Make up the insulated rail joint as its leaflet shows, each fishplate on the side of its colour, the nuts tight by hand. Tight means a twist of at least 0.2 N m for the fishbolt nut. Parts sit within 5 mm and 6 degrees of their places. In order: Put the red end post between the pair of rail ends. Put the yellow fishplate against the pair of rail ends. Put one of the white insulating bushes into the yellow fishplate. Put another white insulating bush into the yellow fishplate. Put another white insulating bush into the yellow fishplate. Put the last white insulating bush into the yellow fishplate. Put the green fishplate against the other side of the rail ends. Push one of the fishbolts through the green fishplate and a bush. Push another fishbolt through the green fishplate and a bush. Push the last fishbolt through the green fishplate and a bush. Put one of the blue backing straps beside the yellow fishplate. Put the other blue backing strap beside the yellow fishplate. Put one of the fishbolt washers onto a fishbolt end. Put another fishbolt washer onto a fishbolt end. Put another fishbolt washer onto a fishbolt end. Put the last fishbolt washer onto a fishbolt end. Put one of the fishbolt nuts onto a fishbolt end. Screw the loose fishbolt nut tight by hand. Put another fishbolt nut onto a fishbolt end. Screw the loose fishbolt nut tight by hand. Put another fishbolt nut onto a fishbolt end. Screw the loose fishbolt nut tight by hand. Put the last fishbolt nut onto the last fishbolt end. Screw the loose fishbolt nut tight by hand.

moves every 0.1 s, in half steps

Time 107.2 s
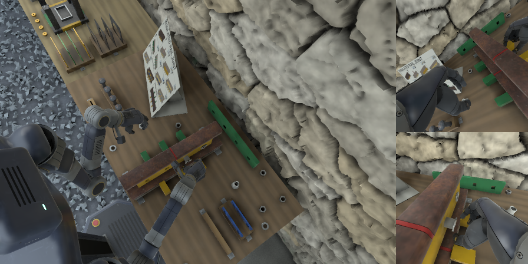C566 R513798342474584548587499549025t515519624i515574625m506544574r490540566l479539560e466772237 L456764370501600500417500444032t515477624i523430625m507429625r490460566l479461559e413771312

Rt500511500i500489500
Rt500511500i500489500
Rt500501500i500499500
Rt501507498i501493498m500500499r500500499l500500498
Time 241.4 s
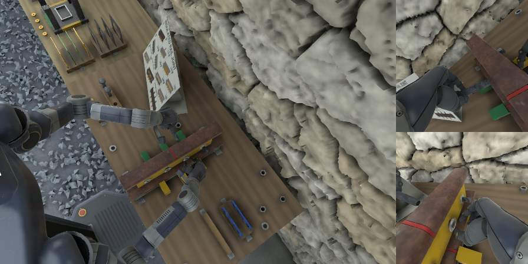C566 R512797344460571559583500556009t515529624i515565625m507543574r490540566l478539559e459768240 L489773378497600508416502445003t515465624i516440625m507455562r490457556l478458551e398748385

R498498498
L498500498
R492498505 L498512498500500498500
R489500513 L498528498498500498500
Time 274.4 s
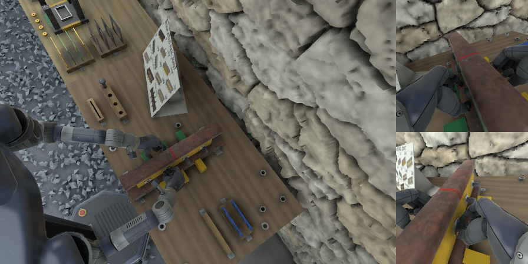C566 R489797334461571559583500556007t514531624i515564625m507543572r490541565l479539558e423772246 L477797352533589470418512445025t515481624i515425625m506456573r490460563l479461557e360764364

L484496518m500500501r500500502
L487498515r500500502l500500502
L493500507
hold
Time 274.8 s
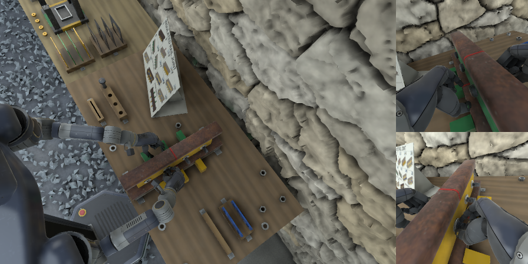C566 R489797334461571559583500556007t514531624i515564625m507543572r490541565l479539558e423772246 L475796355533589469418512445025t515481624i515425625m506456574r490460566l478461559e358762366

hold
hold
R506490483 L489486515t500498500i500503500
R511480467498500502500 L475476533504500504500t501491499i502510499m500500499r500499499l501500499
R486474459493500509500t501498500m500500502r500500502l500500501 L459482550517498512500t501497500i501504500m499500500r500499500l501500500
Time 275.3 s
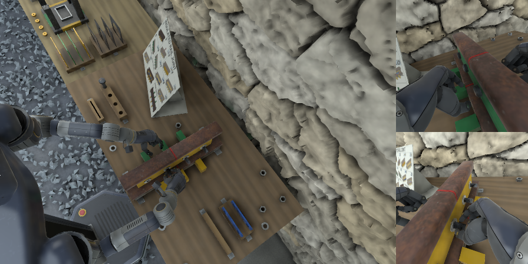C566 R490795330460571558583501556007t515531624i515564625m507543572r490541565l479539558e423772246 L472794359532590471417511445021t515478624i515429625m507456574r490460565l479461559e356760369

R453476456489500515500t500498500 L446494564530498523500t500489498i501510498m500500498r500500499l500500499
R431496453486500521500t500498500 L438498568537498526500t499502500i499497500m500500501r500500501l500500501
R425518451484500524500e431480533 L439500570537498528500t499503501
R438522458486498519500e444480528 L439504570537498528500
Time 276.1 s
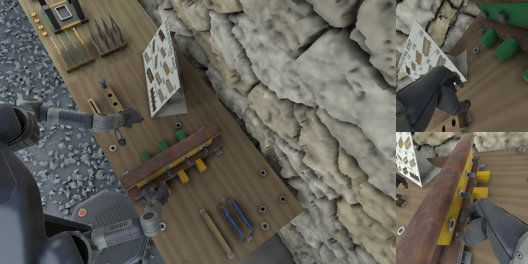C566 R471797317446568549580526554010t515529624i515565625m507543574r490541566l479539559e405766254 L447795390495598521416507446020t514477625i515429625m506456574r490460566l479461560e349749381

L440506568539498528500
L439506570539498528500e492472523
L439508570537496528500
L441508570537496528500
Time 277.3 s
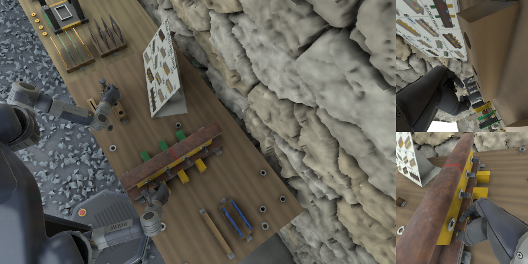C566 R471797317445568548580526554010t515529624i515565625m507543574r490541566l479539559e405766254 L407799439447533579417500444020t514477625i515429625m506456574r490460566l479461560e347738390

hold
L500498498500500500500
hold
hold
hold
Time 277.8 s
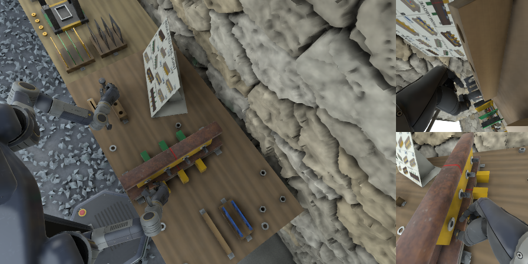C566 R471797317445568548580526554010t515529624i515565625m507543574r490541566l479539559e405766254 L405799441447529579417500444020t514477625i515429625m506456574r490460566l479461560e346738390

hold
L500498496
R502500498
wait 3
L489504511t501497499
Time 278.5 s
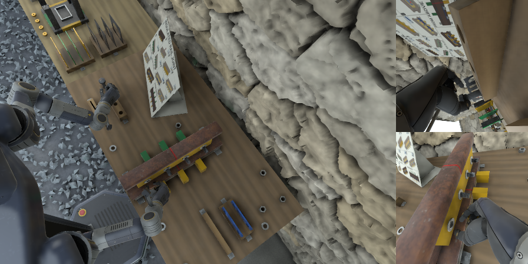C566 R471797317445568548580526554010t515529624i515565625m507543574r490541566l479539559e405766254 L405799441447530579417500444020t514477625i515429625m506456574r490460566l479461560e346738390

L480510526t501491498i501506499m500500499r500500499l500500499
L475510533t501497500i500502500m499500500r499500500l500501500
L477510528t500496500i500503500m500500499r500500499
L485506516t501490498i501510498m500500497r500500498l500500498
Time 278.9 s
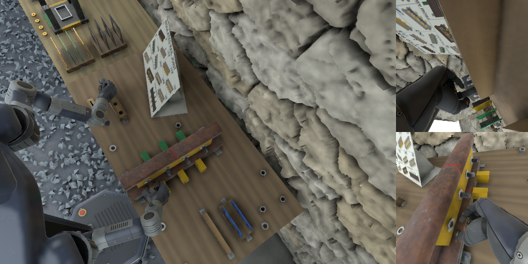C566 R471797317445568548580526554010t515529624i515565625m507543574r490541566l479539559e405766254 L401802447447529579417500444013t515472624i516432625m506457574r490460566l478461559e345736390

Lt500499500i500501500m501500500r500500501l501500500
L500498498t499504501i499498501m500500502r500500501
Lt499507501m500500502l500500501
hold
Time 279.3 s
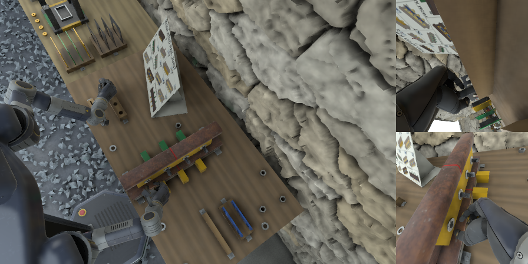C566 R471797317445568548580526554010t515529624i515565625m507543574r490541566l479539559e405766254 L400802448447529579417500444013t515472624i515433625m506457574r490460566l479461559e345736390

Lt500495500i500505500
Lt500495500
Lt500495500i500506500
Lt500496500i500506500
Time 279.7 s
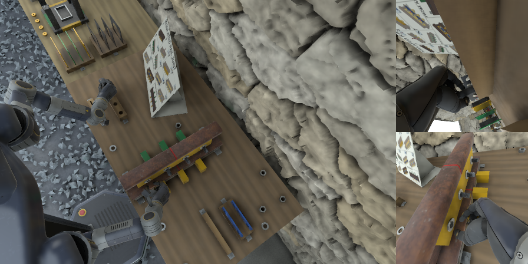C566 R471797317445568548580526554010t515529624i515565625m507543574r490541566l479539559e405766254 L400802448447530579417500444008t515469624i515437626m506457574r490460566l478461559e345736390

Lt500496500i501506500
Lt501492498i502510497
Lt503476491i505525489m500500497r500500498l501499498
Lt505462480i508537478r500500497
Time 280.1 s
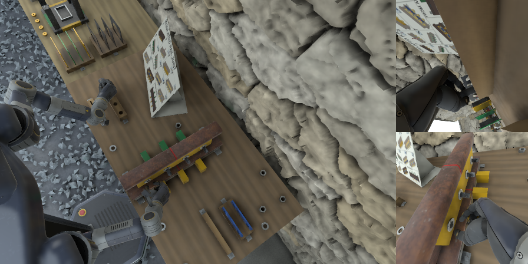C566 R471797317445568548580526554010t515529624i515565625m507543574r490541566l479539559e405766254 L400802448447529579417500444005t515468625i516440626m506457574r490460566l478461559e345736390

Lt506459477i509538476m500500497r500500497l501499497
Lt506458476i509540475m500500497r500500497
Lt506459477m500500497r500500497l500500498
Lt506460478m500500497r500500497l500500498
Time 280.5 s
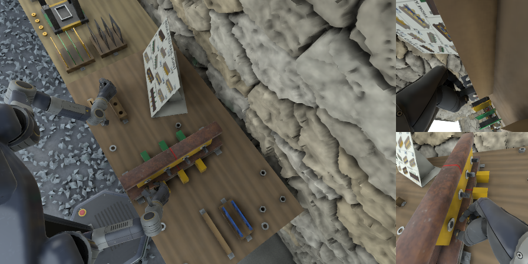C566 R471797317445568548580526554010t515529624i515565625m507543574r490541566l479539559e405766254 L400802448447530579417500444002t515465624i516440625m507456570r490460562l479460556e345736390

Lm500500497r500500497l500500498
L500494498
L500484498m500500497r500499497l500499498
L500468498
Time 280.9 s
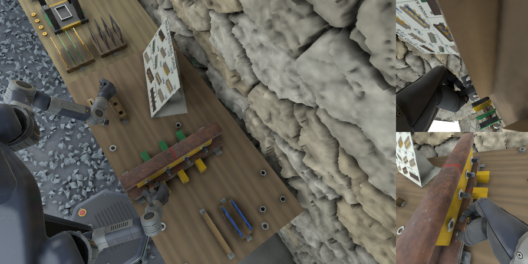C566 R471797317445568548580526554010t515529624i515565625m507543574r490541566l479539559e405766254 L400801448447530579417500445002t515465624i516440625m507456566r490460559l479460553e344735390

L500450498m500500497l500499498
L501438494e485468510
L506438479496500498500m500499498r499499499l500499499e485468508
L516448462491500493500e486480503
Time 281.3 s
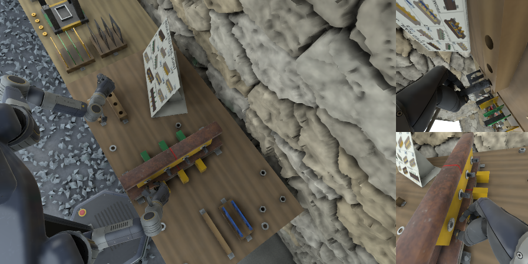C566 R471797317445568548580526554010t515529624i515565625m507543574r490541566l479539559e405766254 L401789446447531579417500445002t515465624i516440625m507456563r490459557l478458551e340729391

L530464439483500488500e492496497
L538476418476500484500r500498499e497510492
L541480409476500482500e505518491
L543482409476500482500
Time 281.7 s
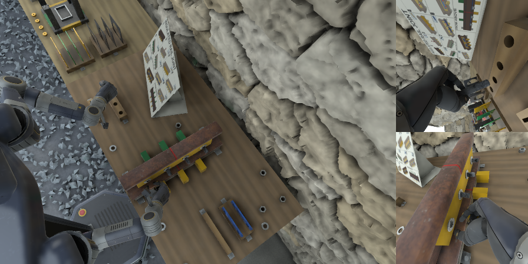C566 R471797317445568548580526554010t515529624i515565625m507543574r490541566l479539559e405766254 L409784430452549573417500445003t515465624i516440625m507455563r490457556l478458551e339730390

L543482411474500482500
L541484411474500484500
L542484413474500484500
L541482411474500482500
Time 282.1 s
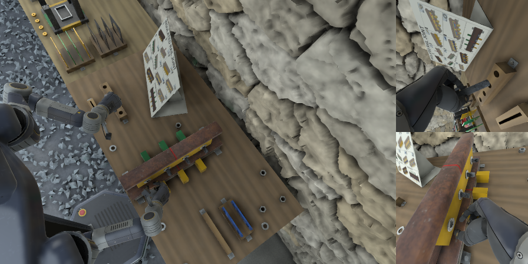C566 R471797317445568548580526554010t515529624i515565625m507543574r490541566l479539559e405766254 L418782411460568561417500445003t515465624i516440625m507455563r490457556l478458551e343737388

L541482411474498482500
L541484411474498482500
L542484413474500482500e541542484
L542484413476500482500
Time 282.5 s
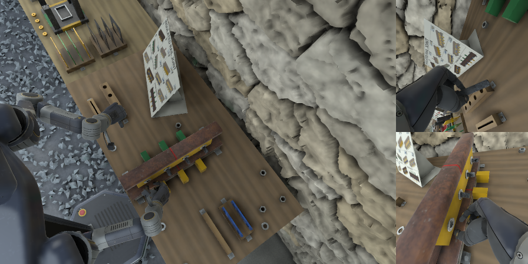C566 R471797317445568548580526554010t515529624i515565625m507543574r490541566l479539559e405766254 L427779393468582547417500444003t515465624i516440625m507455563r490457556l478458551e351747384

L542484413476500482500
L539484412474500482500
L539484412474500482500
L542484413474500482500
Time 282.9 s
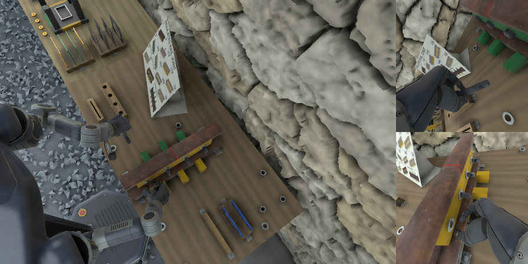C566 R471797317445568548580526554010t515529624i515565625m507543574r490541566l479539559e405766254 L438776371482594528417500444003t515465624i516440625m507455563r490457556l478458551e361757376

L542486413474500482500
L538486418476500482500
L530488435481500486500
L520492454487500491500
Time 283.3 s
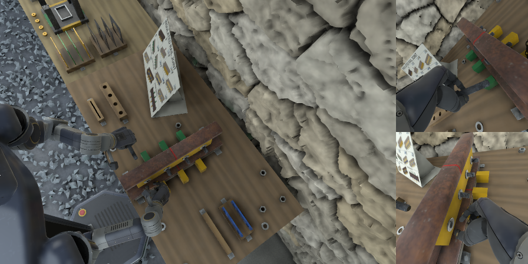C566 R471797316445568548580526554010t515529624i515565625m507543574r490541566l479539559e405766254 L446774353493599510417500444003t515465624i516440625m507455563r490457556l478458551e370765366

R498498498 L508496475493500495500
L501498492
hold
hold
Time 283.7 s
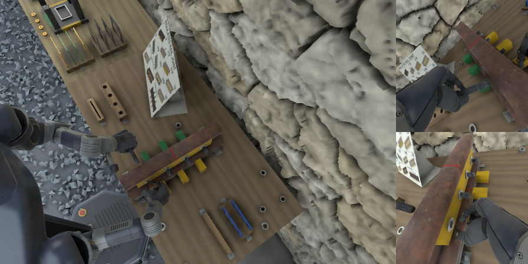C566 R471797316445568548580526554010t515529624i515565625m507543574r490541566l479539559e405766254 L448774350495600507417500444003t515465624i516440625m507455563r490457556l478458551e371766364

hold
R498500498 L498500498
R492500505 L498512498
R487502513 L500526498498500498500
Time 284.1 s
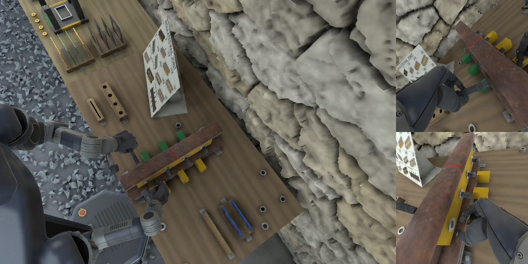C566 R470797317445568548580526554010t515529624i515565625m507543574r490541566l479539559e405766254 L448776350495600507417500444003t515465624i516440625m507455563r490457556l478458551e370766365

R485502516 L500542496498500496500
R487502513 L497556494497500494500
R493500509 L497558494495500492500
R496500502 L499550492491498493500
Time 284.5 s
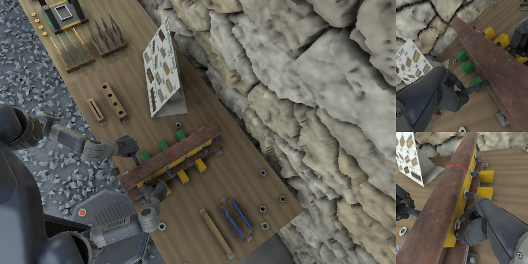C566 R468797320445569548580526554010t515529624i515564625m507543574r490541566l479539559e403766254 L448788349500600504417502444003t515465624i516440625m507455563r490457556l478458551e362761371

L503534490489498493500
Ri500501501 L505518489487500491500
L503508494489500493500
L502502496491500493500
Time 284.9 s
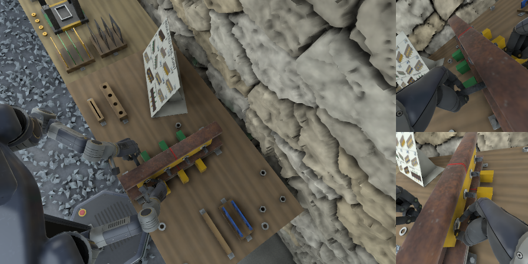C566 R468797320445568548580526554010t515529624i515565626m507543574r490541566l479539559e403765254 L449793347505600496418502443003t515465624i516440625m507455563r490457556l478458551e358759373

L500504496489500491500
L496506496487500491500
Rt501500501 L498508496485500489500
L502508496485500489500
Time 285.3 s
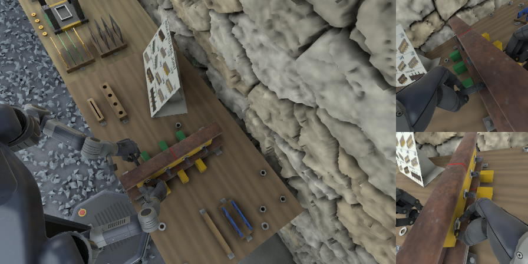C566 R468797320446568548580526554010t515529625i515565626m507543574r490541566l479539559e403765254 L450795347512598485418502443003t515465624i516440625m507455563r490457556l478458551e352755376

Ri499501500 L502506496487500491500
L501504494489500493500
L500502496
hold
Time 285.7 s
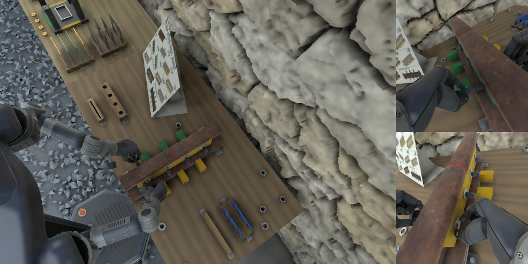C566 R468797320445568548580526554010t515529625i515565626m507543574r490541566l479539559e403765254 L450796346516597479418501443003t515465624i516440625m507455563r490457556l478458551e349753376

Rt501499500
hold
Rt501499499
L500498498498502498500
L502500496493502495500
Rt501500500 L503504492491500495500
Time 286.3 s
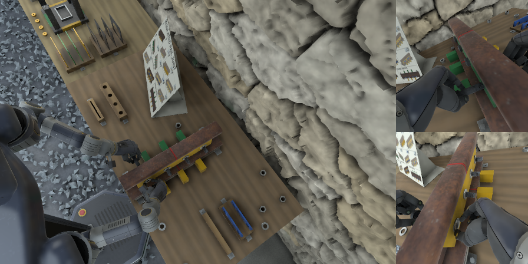C566 R468798320445568548580526554010t515528624i515565626m507543574r490541566l479539559e403765254 L451796345517596477417502444003t515465624i516440625m507455563r490457556l478458551e348752377

L505504487493500495500
L508500483496500496500
L512500479496500496500
L516498474498500498500
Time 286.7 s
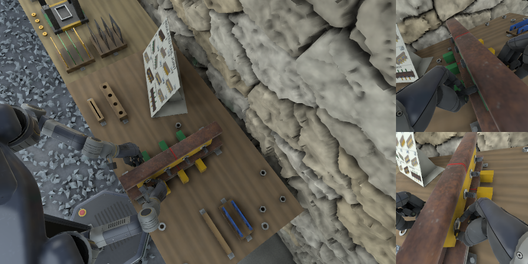C566 R468798320445568548580526554010t515529624i515565626m507543574r490541566l479539559e403765254 L453797341520594473418501443003t515465624i516440625m507455563r490457556l478458551e349754375

L517498470
Ri500500499 L516498474
L510498481
Rt501500501 L503496490
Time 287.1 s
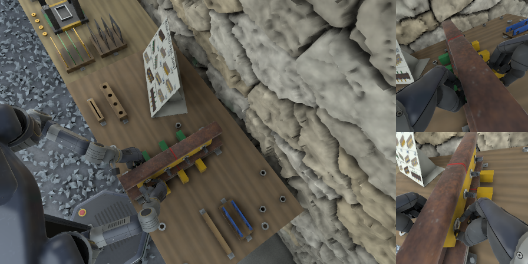C566 R468798320445568548580526554010t515528624i515565625m507544574r490541566l479539559e403765254 L456797337520594473418501443003t515465624i516440625m507455563r490457556l478458551e354758371

Rt501503500i501497500r500500499 L500496496
Rt501508498i501492498m500500497r500500497l500500498 Lt506461479i510542474
Rt501513496i502487497
Rm500500497r500500497l501500497 L498500498t504469486i507533483
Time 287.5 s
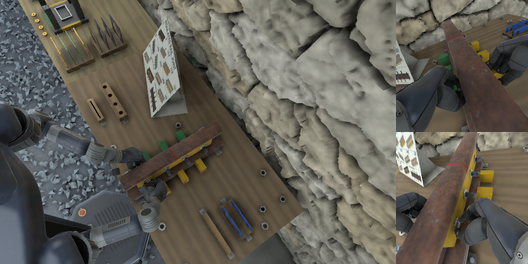C566 R468798320445568548580526554006t515532624i515562624m507544572r490541564l479539558e403765254 L456797336520594473418501443003t515465624i516440625m507455563r490457556l478458551e354759371

Rt501509498i501491498m500500497r500500497 Lt501489497i502512496
Rt501507498i501493498m500500497r500500497l501501498 Lt500501500i500499500
Rt501504499i501495499m500500497r500500497l500500498 Lt500502500i500498500
Rt501502499i501497499m500500497r500500497l500500498 Lt500502500i500497500
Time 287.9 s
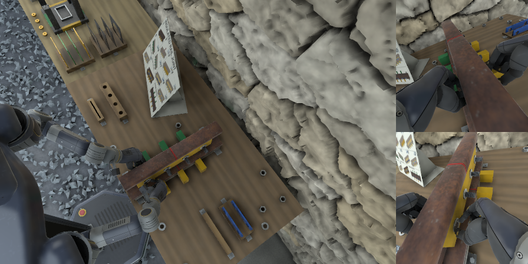C566 R468798320446568548580526554005t515532624i515562625m507544568r490540560l479540555e403765254 L456797336520594473418501443007t515468624i515437626m507455563r490457556l478458551e354759371

Rt500501500i500498500m500500497r500501498l500501498 Lt500503499i499497499
Rt501500500i500499500m500500499r500501500l500501500 Lt500511500i499489499m500501505r500502504l501502503
Rt500499500i500500499m499500501r500501501l500500501 Lt500512500m500501504r500501503l500501503
Ri500500499m499500503r500500502l500499502 Lt500509501i500493500m500501508r500502506l500501504
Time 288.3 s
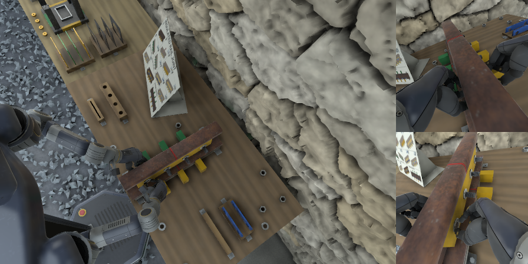C566 R468798320446568548580526554006t515532624i515563625m506544567r490541560l479540554e403765254 L456797336520594473418501443022t515478624i514427625m507456567r490458559l478459554e354759371

Rt500498500i500501500m500500503r500500503l500499502 Lm499500506l500501502
Rt500499500i500499500m500500503 L498498500m499500506r500500504l500500502
Rt501503499i501496499m500500501 L495500509496500498500r500500502l501502503
Rt501505499i501494499m500500498r499500498l501501498 L490502517494500497500m500500502r500500502
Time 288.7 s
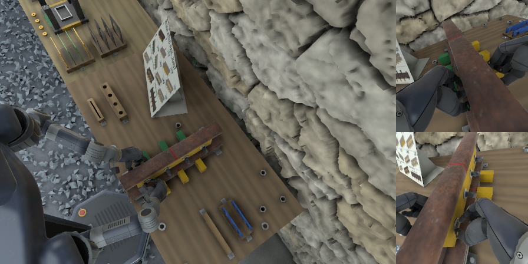C566 R468798320445568548580526554006t515532623i516563625m506544570r490541562l478539556e403765254 L456797338521593471418501443024t515481625i515426625m506457573r490459563l478461557e353758372

Rm500500497 L486502521491502495500r500500502l501501503
Rm500500497r500500497l501501498 L486500519491502495500r500500502
Ri501496499m500500497r500501497l500501498 L488502521491502495500
Rt500502500i500497499m500501498 L490502519491502495500r500501501
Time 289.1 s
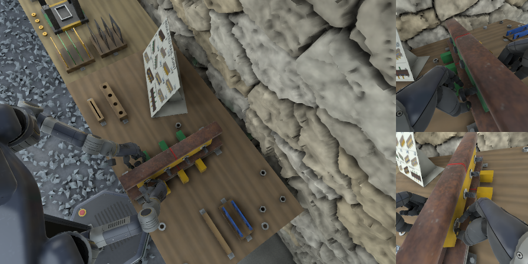C566 R468798320446568548580526554006t515532623i516562625m507544566r490542559l479541553e403765254 L453798342524591465417500445024t515481625i515426625m506457574r490459566l479461559e347752377

Rt500501500i500498499m500501500r500500499l500500501 L491500511
Rt501500500i500499500m500500502r500500502
Rt501499500i501500500m500499503r500499503l500499502 L500498498
Ri500501500m500499503l501499502
